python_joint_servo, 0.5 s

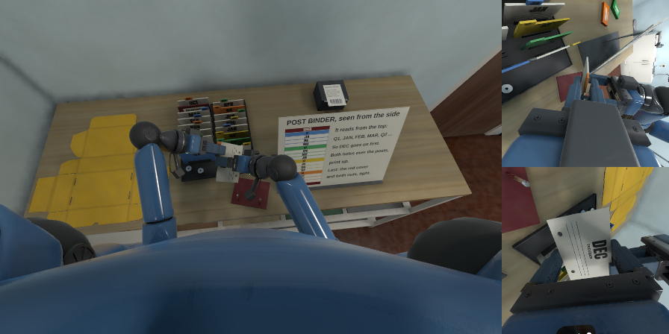R joints -29 -11 119 25 -65 26, 409 66 161, 38 66 -65, -17 74 65, 89. L joints 9 -3 119 52 -104 -8, 435 101 203, 17 -74 -65, -37 -66 65, 20. Torso joints 743. Base. Head 0 66. Camera 90 0 845, 41 0 -91, 0 -100 0
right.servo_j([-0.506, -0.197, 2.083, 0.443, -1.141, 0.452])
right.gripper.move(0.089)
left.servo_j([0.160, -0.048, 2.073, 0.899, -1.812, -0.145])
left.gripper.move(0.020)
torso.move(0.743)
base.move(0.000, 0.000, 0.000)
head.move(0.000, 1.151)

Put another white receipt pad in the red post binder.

right.servo_j([-0.495, -0.183, 2.063, 0.374, -1.224, 0.722])
right.gripper.move(0.079)
left.servo_j([0.196, 0.060, 2.044, 0.820, -1.953, -0.287])
left.gripper.move(0.015)
